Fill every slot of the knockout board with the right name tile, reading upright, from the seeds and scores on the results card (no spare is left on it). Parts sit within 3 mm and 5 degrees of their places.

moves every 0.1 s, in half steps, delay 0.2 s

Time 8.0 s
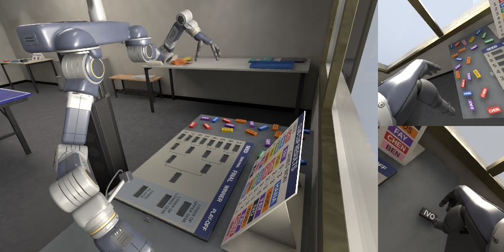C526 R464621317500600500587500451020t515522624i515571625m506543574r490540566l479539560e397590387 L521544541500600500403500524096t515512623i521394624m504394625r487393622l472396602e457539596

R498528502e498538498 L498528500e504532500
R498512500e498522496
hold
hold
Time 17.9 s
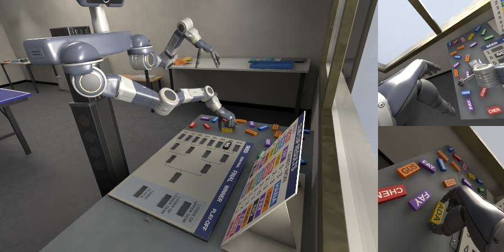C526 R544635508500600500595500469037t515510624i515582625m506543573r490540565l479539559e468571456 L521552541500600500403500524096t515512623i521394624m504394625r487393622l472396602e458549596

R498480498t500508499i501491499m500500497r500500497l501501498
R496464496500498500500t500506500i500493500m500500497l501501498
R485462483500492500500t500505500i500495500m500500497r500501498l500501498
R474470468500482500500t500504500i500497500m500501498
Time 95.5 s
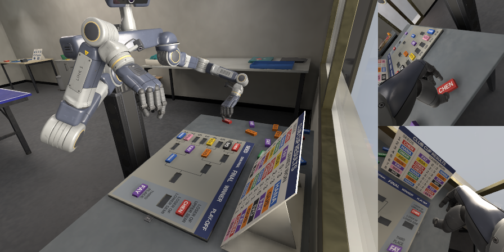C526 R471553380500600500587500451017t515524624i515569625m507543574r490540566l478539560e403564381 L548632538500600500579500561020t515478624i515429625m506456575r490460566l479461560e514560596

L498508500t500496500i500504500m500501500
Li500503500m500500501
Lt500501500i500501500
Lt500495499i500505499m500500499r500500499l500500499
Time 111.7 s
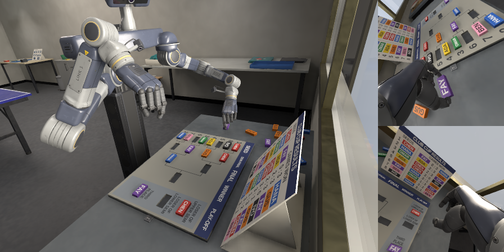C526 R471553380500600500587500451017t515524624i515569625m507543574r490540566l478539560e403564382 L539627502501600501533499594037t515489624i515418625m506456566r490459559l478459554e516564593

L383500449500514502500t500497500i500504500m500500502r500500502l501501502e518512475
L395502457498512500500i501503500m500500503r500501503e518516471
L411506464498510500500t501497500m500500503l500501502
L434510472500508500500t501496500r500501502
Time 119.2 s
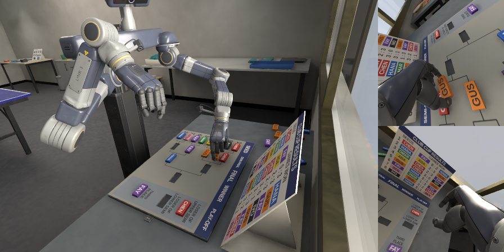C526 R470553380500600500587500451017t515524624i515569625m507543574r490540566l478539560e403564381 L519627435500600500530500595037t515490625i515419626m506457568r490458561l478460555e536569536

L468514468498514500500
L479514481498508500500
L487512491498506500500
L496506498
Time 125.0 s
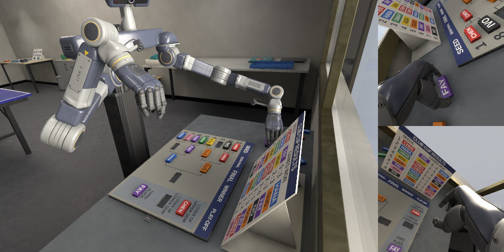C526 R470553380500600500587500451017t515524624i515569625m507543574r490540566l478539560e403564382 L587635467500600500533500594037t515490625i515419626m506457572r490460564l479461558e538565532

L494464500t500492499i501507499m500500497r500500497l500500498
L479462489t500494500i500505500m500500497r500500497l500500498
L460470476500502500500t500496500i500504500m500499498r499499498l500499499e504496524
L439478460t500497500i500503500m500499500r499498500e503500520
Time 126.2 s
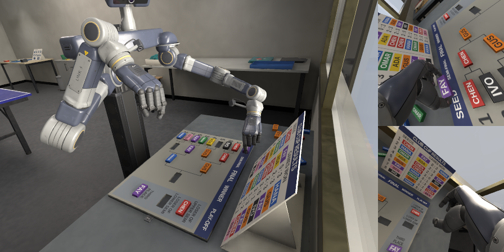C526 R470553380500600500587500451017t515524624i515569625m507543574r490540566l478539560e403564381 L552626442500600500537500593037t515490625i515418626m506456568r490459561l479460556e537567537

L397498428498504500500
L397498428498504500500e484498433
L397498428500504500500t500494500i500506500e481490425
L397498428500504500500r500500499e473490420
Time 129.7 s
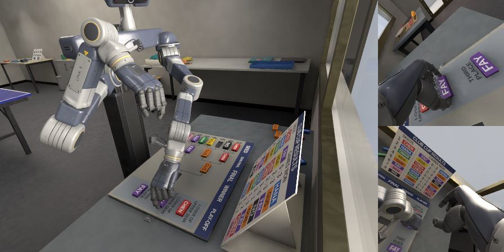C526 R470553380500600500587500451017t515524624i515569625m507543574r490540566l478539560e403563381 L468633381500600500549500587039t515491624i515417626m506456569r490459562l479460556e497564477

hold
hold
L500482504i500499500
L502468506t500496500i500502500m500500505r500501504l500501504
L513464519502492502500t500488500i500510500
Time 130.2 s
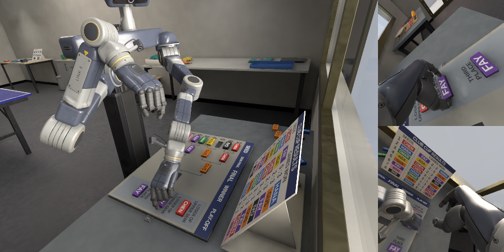C526 R470553380500600500587500451017t515524624i515569625m507543574r490540566l478539560e403563381 L468633381500600500549500587043t515493624i515414626m506456569r490459562l478460556e497564477

L531470538502482504500i500510500
L550482561503470508500t500490500i500511500e588492552
L561492578505460512500t500499500i500503500l501500500
L572496592505454514500t501494499i501508498m500500498r500500499l501499498
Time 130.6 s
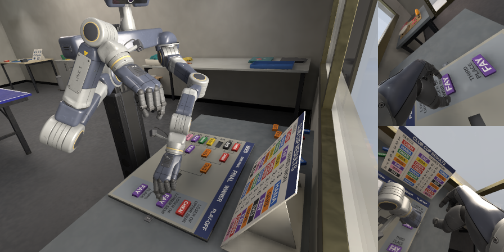C526 R470553380500600501587500451017t515524624i515569625m507543574r490540566l478539560e403563381 L471626385498600501543500590029t515484624i515422626m506456574r491460565l478461560e506562482

L579498601503450514500t500497500i500502500m499500500r500500501l501500500
L581498603501448514500t500497499i500506499m499500500r499500500l500500499e571510612
L581496603501448514500t500500501i500499500m500500501r500500501l500500501e555512615
L581498605501448514500i500499500e538524622
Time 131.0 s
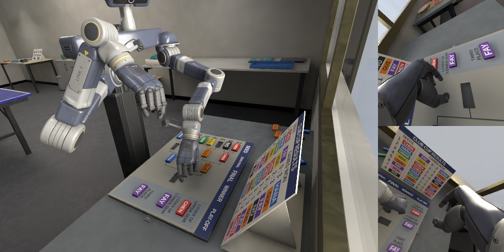C526 R471553380500600501587500451017t515524624i515569625m507543574r490540566l478539560e403563381 L487625404489599500510501599020t515478624i515430625m506456573r491460565l479461559e527563501

L581498605499448512500e520532625
L583498605499448510500e506532626
L583498605499448510500t500500499e492532625
L583498603497446508500e478532622
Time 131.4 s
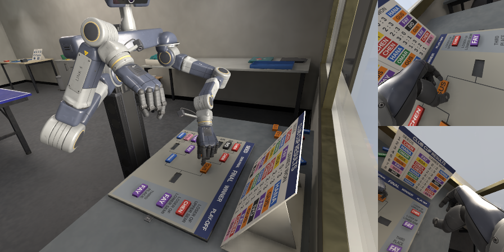C526 R470553380500600501587500451017t515524624i515569625m507543574r490540566l478539560e403564381 L505625427480598493471501596020t515478625i515429625m506457574r491460566l479461560e536567529

L581500603496446506500e465528616
L581500605496448506500e457524609
L583500605496448506500e448520602
L583500605496448504500e444516590
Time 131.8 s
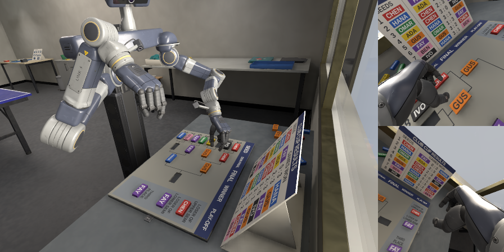C526 R470553380500600501587500451017t515524624i515569625m507543574r490540566l478539560e403564382 L523624449479596481435501576020t515478624i515429625m506457574r491460566l479461560e532574557

L581498605496448502500e443512578
L579500603496448502500e442512566
L579500603496448502500e443512554
L579498603498448500500e449510541
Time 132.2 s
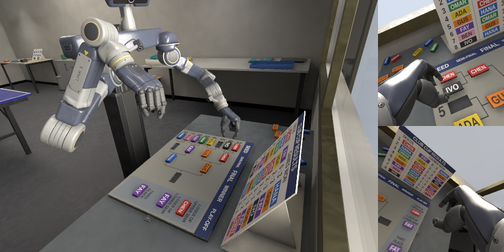C526 R470553380500600500587500451017t515524624i515569625m507543574r490540566l478539560e403564382 L542624471485594470410500545020t515478624i515429625m506457574r491460566l479461560e519578578

L579498603498448500500e454510531
L579498601498448500500e461510521
L574500597500448500500e471510512
L568498588500454498500e482508505
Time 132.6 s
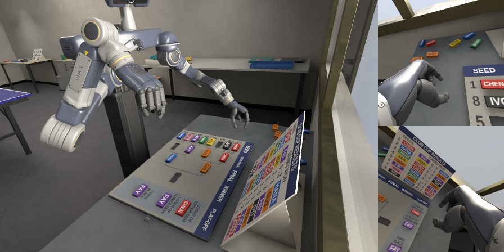C526 R470553380500600500587500451017t515524624i515569625m507543574r490540566l478539560e403564381 L560624493498593463400500506020t515478624i515429625m506457574r491460566l479461560e507581588

L557498573500462498500e492506501
L540500554500472500500
L526500536500482500500
L513498517500490500500
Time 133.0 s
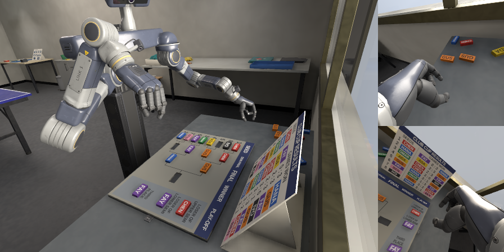C526 R471553380500600500587500451017t515524624i515569625m507543574r490540566l478539560e403564381 L575624511510593464403500474020t515478624i515429625m506457574r491460566l479461560e502582590

hold
L498498500
hold
hold
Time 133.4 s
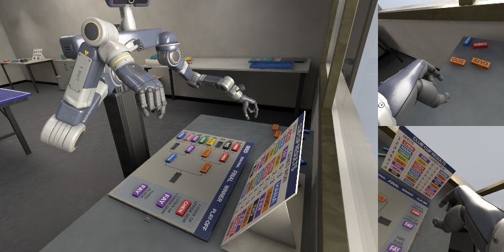C526 R471553380500600500587500451017t515524624i515569625m507543574r490540566l478539560e403564381 L580624517514593465407499463020t515478624i515429625m506457574r491460566l479461560e502583590

hold
L498500500
L498500498
hold
L498500500
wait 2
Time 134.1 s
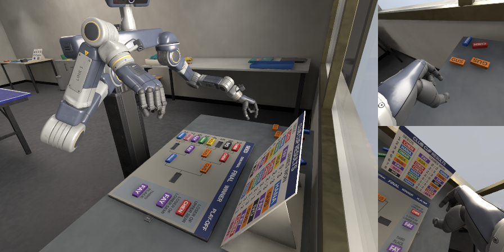C526 R471553380500600500587500451017t515524624i515569625m507543574r490540566l478539560e403564381 L580624517514593465407500463020t515478624i515429625m506457574r491460566l479461560e502583590

B503500495
B511502482
B521504464
B530505450
B536505442
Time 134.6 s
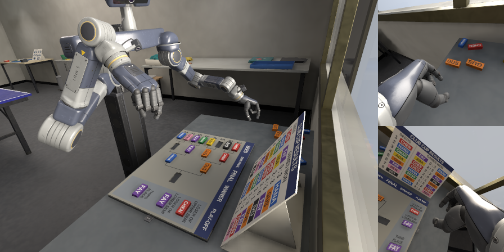C526 R469552379500600500586500449017t515524624i515569625m507543574r490540566l478539560e402564381 L581623513513593465406500465020t515478624i515429625m506457574r491460566l479461560e506583587

B536505442
B531504449
B523503462
L492492507500500498500 B512501480
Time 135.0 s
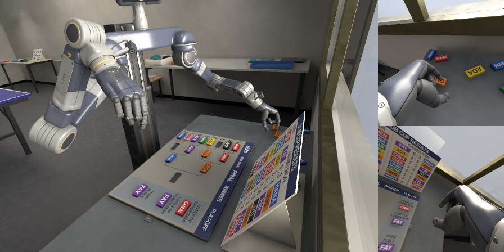C526 R462553367500600500576500435017t515524624i515569625m507543574r490540566l478539560e395564381 L595624481506593463402499481020t515478624i515429625m506457574r491460566l479461560e532583567

hold
hold
hold
hold
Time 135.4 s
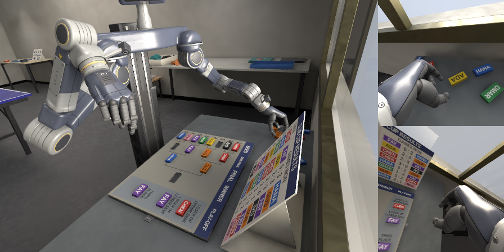C526 R457553363500600500571500430017t515524624i515569625m507543574r490540566l478539560e392564382 L598623466504593463401500488020t515478624i515429625m506457574r491460566l479461560e542583557

hold
hold
hold
hold
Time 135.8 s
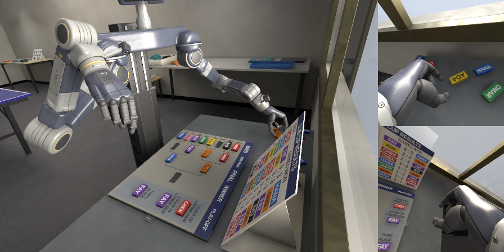C526 R457553363500600501571500430017t515524624i515569625m507543574r490540566l478539560e392564382 L598624466504593463401500488020t515478624i515429625m506457574r491460566l479461560e542583557

hold
L502500502500498500500
L515500509500490500500
L531500520500482500500
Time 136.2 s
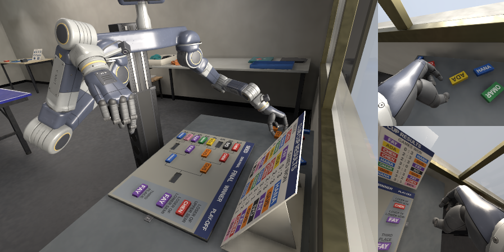C526 R457553363500600500571500430017t515524624i515569625m507543574r490540566l478539560e392564382 L598624467504593463401500488020t515478624i515429625m506457574r491460566l479461560e542583557

L550502533500470500500
L567504542500460500500e515502477
L579504547500452500500e524498470
L588504552500446498500e532494462
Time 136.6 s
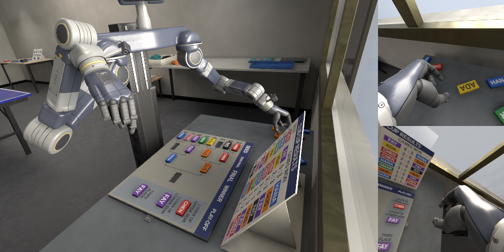C526 R457553363500600500571500430017t515524624i515569625m507543574r490540566l478539560e392564382 L607624472511593464404500471020t515478624i515429625m506457574r491460566l479461560e542584554

L590508554500444498500e537490458
L588508552500446498500e539486453
L577508545500452500500e537484452
L563510538500460500500e533482454
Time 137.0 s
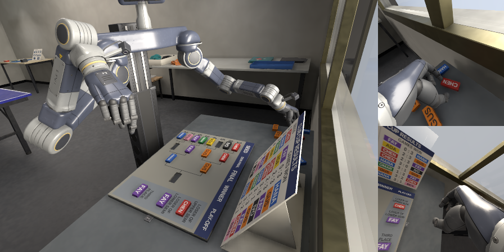C526 R457553363500600500571500430017t515524624i515569625m507543574r490540566l478539560e392564382 L625626482523593470421500439020t515478624i515429625m506457574r491460566l479461560e549583547

L546514529502470498500
L531514518502480498500
L515508509
L502502504500498500500
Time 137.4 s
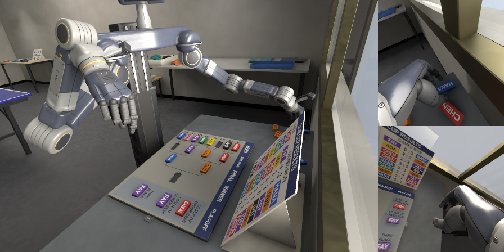C526 R457553363500600500571500430017t515524624i515569625m507543574r490540566l478539560e392564382 L641629491531593479444500417020t515478624i515429625m506457574r491460566l479461560e556580537

hold
L498498502
L496498502
L490504505
L487510509
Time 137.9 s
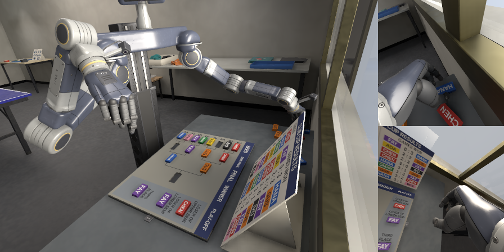C526 R457553363500600500571500430017t515524624i515569625m507543574r490540566l478539560e392564382 L642630491532593480446500416020t515478624i515429625m506457574r491460566l479461560e557579535

L492516505
L502522500t500498500i500502500
L506520498t500496500i500504500r500500499l500500499
L504514496t500498500i500502500r499500500l500501500
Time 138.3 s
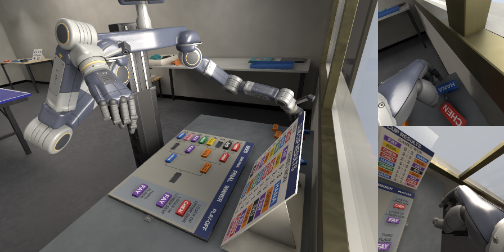C526 R457553363500600500571500430017t515524624i515569625m507543574r490540566l478539560e392564382 L640632492532593480446500416020t515478624i515429625m506457574r491460566l479461560e555581536

Lt500497500i500504500l500501500
L500500502t500497500i500504500l500500501
Ll500499500
Lt500501500i500501500
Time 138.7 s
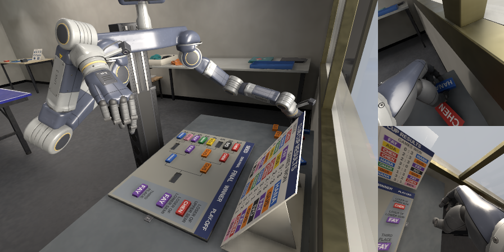C526 R457553363500600500571500430017t515524624i515569625m507543574r490540566l478539560e392564382 L641636491531593480446500416016t515475624i515432625m506457574r490460566l479462560e555581534

Lt500495499i500506498m500500499r500500499l500500499
Lt501490498i501511497m500500497r500500497l501500497
Lt501487497i502513496
L498496500m500500497r500500497l501499497
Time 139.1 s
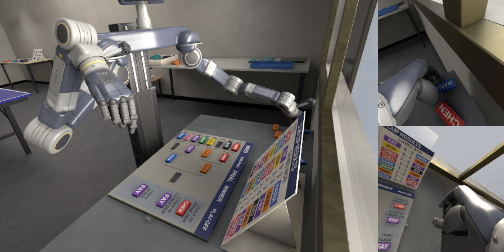C526 R457553363500600500571500430017t515524624i515569625m507543574r490540566l478539560e392564382 L641636492532593480446500416013t515473624i515435625m506457574r490460566l478461560e555581535

L498480500t501487497i502512497m500500497r500500497l501499497
L498464500500502500500m500500497e507488512
L490464499500512500500m500500497r500500497l500500498e502490524
L482470495500522500500
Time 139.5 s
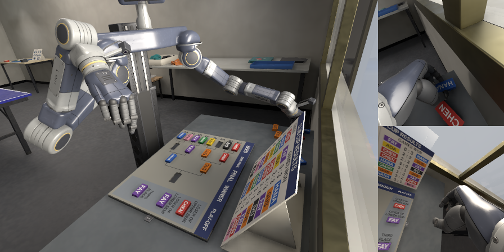C526 R457553363500600500571500430017t515524624i515569625m507543574r490540566l478539560e392564382 L641634491532593480446500416011t515472624i516436625m506456570r490460562l479460556e555581535

L471476492498536500500m500500497r500499497l500500498
L463482486498548500500
L457488485500556500500t501489497i501511497m500500497r500499498l500499498e464506558
L453496481500562500500m500499498r500499498e464500558
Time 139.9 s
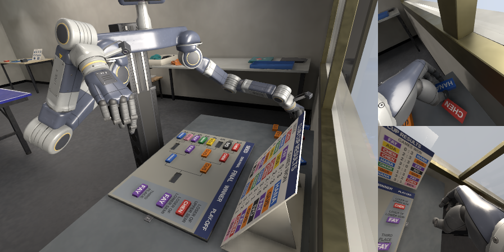C526 R457553363500600500571500430017t515524624i515569625m507543574r490540566l478539560e392564381 L638627490528593475433500426011t515472624i516436625m506456566r490460559l478460553e553581542

L451500481500564500500l500499499e464496556
L449500481500564500500t501490497i501510497m500499499r500499499e469488552
L449498481500564500500e479478549
L449498481498564500500r500499499e489466547
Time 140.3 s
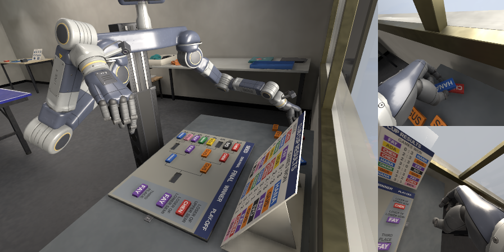C526 R457553363500600500571500430017t515524624i515569625m507543574r490540566l478539560e392564382 L627626485514593465407500463011t515472624i516436625m506456563r490458556l478459551e545581555

L449498481498566500500t501489497i502511497
L447498483500566500500t501487497i502512497
L447498481500564502500i502513496
L445498482500564502500
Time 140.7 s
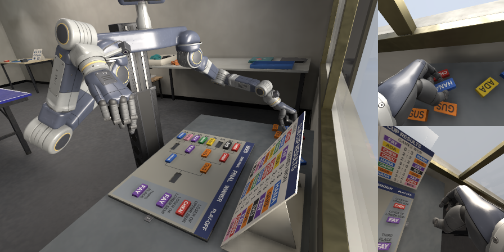C526 R457553363500600500571500430017t515524624i515569625m507543574r490540566l478539560e392564382 L615626481496593463401500512011t515472624i515436625m506455563r490457556l478459551e542574566

L445498482500564500500t501488497i501512496
L443498482500566500500
L439498480500566500500t501489497i502511497
L436498478498566500500
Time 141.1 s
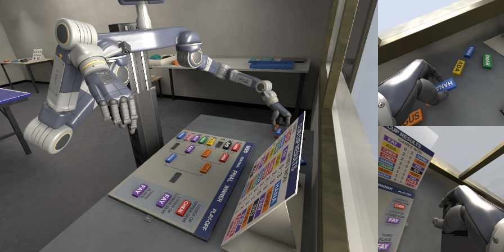C526 R457553363500600500571500430017t515524624i515569625m507543574r490540566l478539560e392564382 L602626477479593469418500557011t515472624i515436625m506455563r490457556l478459551e544567569

L437498480500566500500
L435500482500564500500e526500472
L431500482500564500500e530496470
L431498482500566500500e530498466
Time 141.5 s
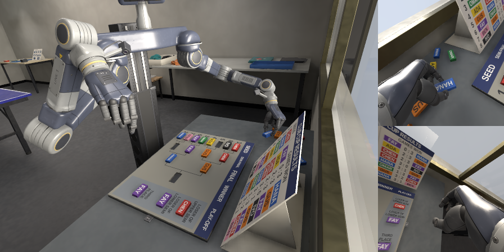C526 R457553363500600500571500430017t515524624i515569625m507543574r490540566l478539560e392564382 L588626473467593483456500590011t515472624i516436625m506455563r490457556l478459551e546570565

L427498483500566500500e532498462
L425500485500564500500e531494460
L423500485500564502500e529494458
L421498487500564502500e529496454
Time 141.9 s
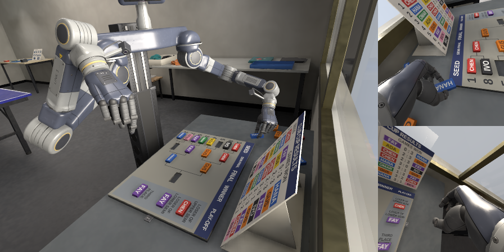C526 R457553363500600500571500430017t515524624i515569625m507543574r490540566l478539560e392564381 L572626470463593501504500600011t515472624i516436625m506455563r490457556l478459551e552569558

L417498487500562500500e529496452
L413498488500562500500e527496448
L409498490500564500500e526496442
L405500492500564500500e524498438
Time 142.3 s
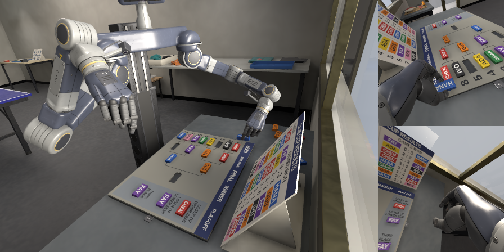C526 R457553363500600500571500430017t515524624i515569625m507543574r490540566l478539560e392564382 L555626467468593519551500586011t515472624i516436625m506455563r490457556l478459551e559568548

L401500494500564500500e520502433
L398500497500564500500e517502425
L392498499500562500500e513504417
L386498501500562500500e506506407
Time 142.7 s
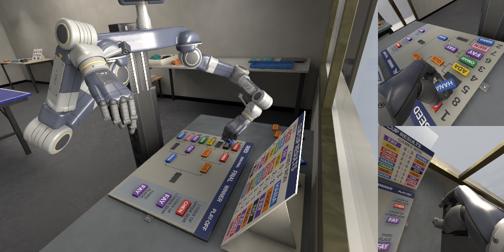C526 R457553363500600500571500430017t515524624i515569625m507543574r490540566l478539560e392564381 L535626466481593532586500551011t515472624i516436625m506455563r490457556l478459551e564568535

L378500504500562500500e495510396
L372500508500562502500e485514385
L371500512500558502500e472516380
L373500514500552500500e456518381
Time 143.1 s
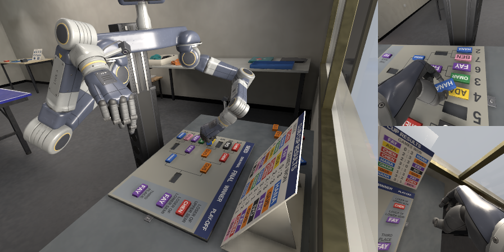C526 R457553363500600500571500430017t515524624i515569625m507543574r490540566l478539560e392563382 L510626466499593538600499505011t515472624i516436625m506455563r490457556l478459551e565569514

L387504515498544500500e447518395
L405512516500534502500e446518415
L429516515500524502500
L451516511498516502500
